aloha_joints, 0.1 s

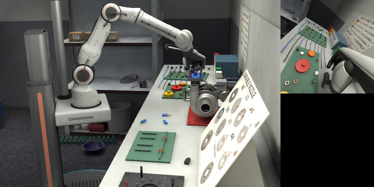R joints 5 21 96 31 51 -93, 695 65 923, 4 3 -100, 70 71 5, 7, tips 24 46 154, 25 87 157, 9 61 105, -14 57 94, -30 55 84. Torso joints 427. Base. Camera 27 -1835 1450, 17 94 -30, 98 -19 -3
[0.094, 0.369, 1.681, 0.549, 0.894, -1.616, 0.05, 0.024, 0.046, 0.154, 0.025, 0.087, 0.157, 0.009, 0.061, 0.105, -0.014, 0.057, 0.094, -0.030, 0.055, 0.084, 0.427, 0.000, 0.000, 0.000]

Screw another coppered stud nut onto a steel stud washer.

[0.017, 0.462, 1.644, 0.631, 0.822, -1.629, 0.05, 0.024, 0.046, 0.154, 0.025, 0.087, 0.156, 0.009, 0.062, 0.105, -0.014, 0.057, 0.093, -0.030, 0.055, 0.084, 0.427, 0.000, 0.000, 0.000]
